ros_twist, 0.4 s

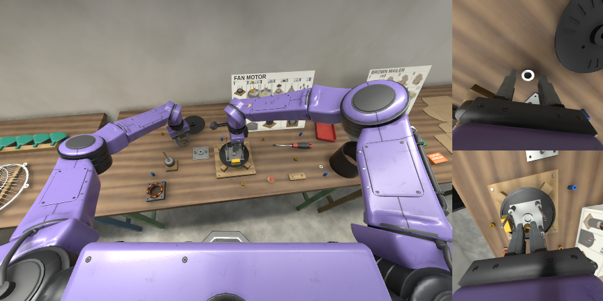R 518 -39 127, 0 0 -100, 99 12 0, 14. L 615 230 32, 0 0 -100, 56 -83 0, 46. Base. Head 0 57. Camera 120 0 714, 54 0 -84, 0 -100 0

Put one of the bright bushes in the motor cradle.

right_twist: {linear: {x: -0.001, y: 0.000, z: -0.016}, angular: {x: 0.00, y: 0.00, z: 0.00}}
right_gripper: {position: 0.000}
left_twist: {linear: {x: 0.000, y: 0.000, z: 0.000}, angular: {x: 0.00, y: 0.00, z: 0.00}}
left_gripper: {position: 0.046}
cmd_vel: {linear: {x: 0.000, y: 0.000}, angular: {z: 0.000}}
head: {pan: 0.00, tilt: 0.00}
